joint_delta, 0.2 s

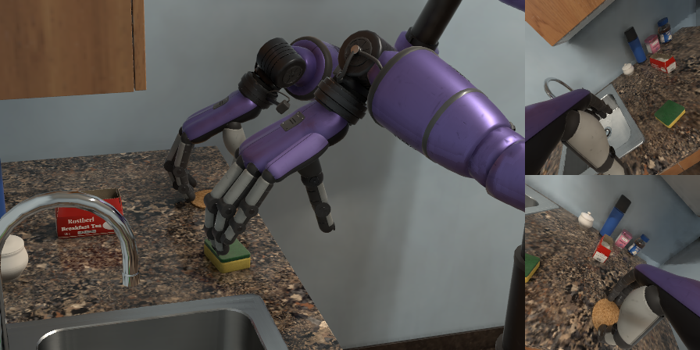R joints 12 21 -25 109 -1 -82 43, 711 -315 29, 1 0 -100, 97 -25 1, 70, tips 27 33 217, 37 127 219, 7 132 219, -22 127 213, -48 157 191. L joints 48 32 -64 116 23 -90 66, 704 152 168, 0 0 -100, -100 0 0, 168, tips 26 19 216, 37 -182 218, 7 -183 219, -22 -184 213, -49 -181 180. Torso joints 733. Camera 1111 1458 867, -26 -88 -40, -96 27 3

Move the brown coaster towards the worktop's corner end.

R506501512502500485505485t501504500i500498500m500497499r500500500l500500499 Lt500500500l500500500
